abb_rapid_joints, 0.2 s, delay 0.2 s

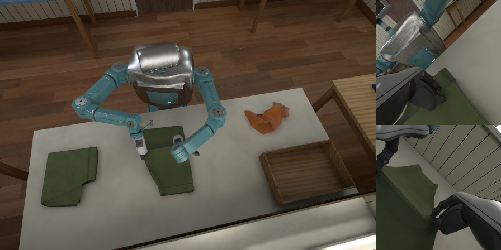R joints 118 30 -89 109 66 -78 68, 581 -57 82, 0 0 -100, 97 25 0, 0, tips 16 42 123, 28 52 125, 3 56 125. L joints 117 21 -92 66 131 -111 -113, 534 130 82, 0 0 -100, 97 24 0, 1, tips 16 -42 122, 21 -58 125, 4 -57 125. Torso joints 118. Base. Camera 958 165 1208, -45 1 -89, -4 100 3
T_ROB_R: MoveAbsJ [118.0,29.9,-88.5,109.5,65.6,-78.0,68.4], vmax, fine, tool0;
T_ROB_R: g_MoveTo 0.0;
T_ROB_R: Set_thumb [15.6,42.3,123.2];
T_ROB_R: Set_index [27.6,52.4,124.7];
T_ROB_R: Set_middle [3.4,55.8,125.0];
T_ROB_L: MoveAbsJ [117.2,20.6,-92.2,66.2,130.8,-110.8,-112.7], vmax, fine, tool0;
T_ROB_L: g_MoveTo 1.3;
T_ROB_L: Set_thumb [16.3,-41.7,122.3];
T_ROB_L: Set_index [21.0,-58.4,125.1];
T_ROB_L: Set_middle [4.1,-57.5,124.6];
Set_torso [118.3];
Set_base [0.0,0.0,0.0];

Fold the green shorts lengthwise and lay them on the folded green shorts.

T_ROB_R: MoveAbsJ [115.0,29.7,-85.6,109.0,64.1,-79.9,67.1], vmax, fine, tool0;
T_ROB_R: Set_thumb [19.1,69.6,109.6];
T_ROB_R: Set_index [19.4,36.2,117.0];
T_ROB_R: Set_middle [4.3,46.4,120.7];
T_ROB_L: MoveAbsJ [113.5,20.2,-86.1,65.4,126.5,-113.6,-111.0], vmax, fine, tool0;
T_ROB_L: g_MoveTo 0.0;
T_ROB_L: Set_thumb [18.5,-65.3,110.9];
T_ROB_L: Set_index [20.3,-40.2,116.8];
T_ROB_L: Set_middle [4.9,-49.4,120.2];
Set_torso [126.5];
Set_base [-0.1,0.3,0.0];
